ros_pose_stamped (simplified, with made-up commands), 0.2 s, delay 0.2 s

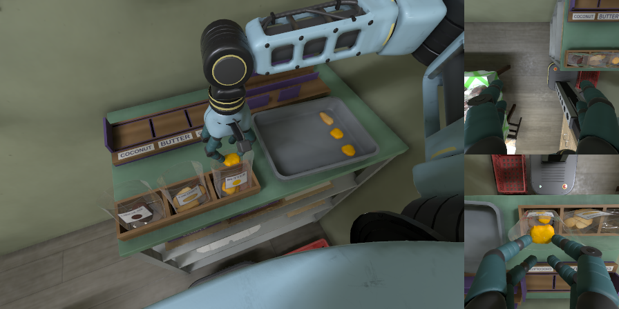R 373 -107 1023, 0 0 -100, -1 100 0, 28, tips 18 -21 131, 19 22 131, -19 16 130, -19 -15 130. L 329 320 1221, 0 0 -100, 0 -100 0, 112, tips 19 66 131, 19 -66 131, -19 -66 131, -19 66 131. Base. Head -20 57. Camera 118 -23 1416, 51 -19 -84, -34 -94 0
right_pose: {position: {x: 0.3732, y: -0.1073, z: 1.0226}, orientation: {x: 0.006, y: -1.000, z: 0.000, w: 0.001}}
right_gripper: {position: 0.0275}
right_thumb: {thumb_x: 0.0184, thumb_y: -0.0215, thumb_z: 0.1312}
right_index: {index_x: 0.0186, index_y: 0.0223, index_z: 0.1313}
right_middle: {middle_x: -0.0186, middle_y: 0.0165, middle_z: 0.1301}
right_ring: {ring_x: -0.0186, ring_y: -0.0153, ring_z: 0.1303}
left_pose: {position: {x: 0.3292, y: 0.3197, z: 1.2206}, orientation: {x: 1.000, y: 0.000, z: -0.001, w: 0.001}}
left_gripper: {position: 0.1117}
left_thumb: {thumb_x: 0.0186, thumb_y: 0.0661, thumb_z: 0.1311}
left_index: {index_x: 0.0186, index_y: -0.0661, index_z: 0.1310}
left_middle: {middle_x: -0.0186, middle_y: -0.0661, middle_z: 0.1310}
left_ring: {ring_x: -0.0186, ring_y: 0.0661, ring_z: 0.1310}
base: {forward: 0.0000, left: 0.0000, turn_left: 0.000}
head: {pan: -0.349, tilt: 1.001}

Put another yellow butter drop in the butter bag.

right_pose: {position: {x: 0.3732, y: -0.1077, z: 1.0225}, orientation: {x: 0.006, y: -1.000, z: -0.001, w: 0.001}}
right_gripper: {position: 0.0259}
right_thumb: {thumb_x: 0.0184, thumb_y: -0.0225, thumb_z: 0.1312}
right_index: {index_x: 0.0186, index_y: 0.0213, index_z: 0.1313}
right_middle: {middle_x: -0.0186, middle_y: 0.0161, middle_z: 0.1300}
left_pose: {position: {x: 0.3294, y: 0.3199, z: 1.2205}, orientation: {x: 1.000, y: 0.000, z: -0.001, w: 0.001}}
